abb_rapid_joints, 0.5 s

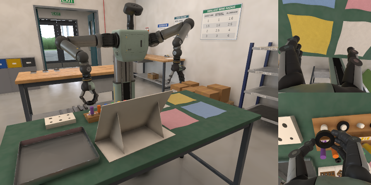R joints 97 94 -117 116 -71 -8 21, 335 -489 114, 1 3 -100, 0 100 3, 50, tips 0 -33 145, 23 26 147, 0 34 147, -23 26 147. L joints 123 40 -138 126 -56 7 -103, 427 228 195, 0 0 -100, 0 -100 0, 126, tips 0 76 145, 23 -74 147, 0 -74 147, -23 -74 147. Torso joints 831. Base. Camera 1500 -772 537, -82 49 -30, 51 86 0
T_ROB_R: MoveAbsJ [97.4,94.0,-116.6,116.0,-71.3,-7.5,20.7], vmax, fine, tool0;
T_ROB_R: g_MoveTo 49.6;
T_ROB_R: Set_thumb [0.0,-33.0,144.9];
T_ROB_R: Set_index [23.0,26.2,146.8];
T_ROB_R: Set_middle [0.0,34.3,146.6];
T_ROB_R: Set_ring [-23.0,25.8,146.8];
T_ROB_L: MoveAbsJ [123.3,39.8,-138.1,125.9,-55.6,6.5,-102.6], vmax, fine, tool0;
T_ROB_L: g_MoveTo 126.1;
T_ROB_L: Set_thumb [0.0,75.7,144.9];
T_ROB_L: Set_index [23.0,-74.0,146.6];
T_ROB_L: Set_middle [0.0,-74.0,146.6];
T_ROB_L: Set_ring [-23.0,-74.0,146.6];
Set_torso [831.1];
Set_base [0.0,0.0,0.0];

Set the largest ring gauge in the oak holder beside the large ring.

T_ROB_R: MoveAbsJ [94.3,93.4,-118.8,114.0,-66.1,-8.7,18.7], vmax, fine, tool0;
T_ROB_R: g_MoveTo 34.6;
T_ROB_R: Set_thumb [0.0,-22.0,142.8];
T_ROB_R: Set_index [23.0,19.9,145.5];
T_ROB_R: Set_middle [0.0,28.8,145.6];
T_ROB_R: Set_ring [-23.0,19.4,145.5];
Set_base [-0.1,0.0,0.0];
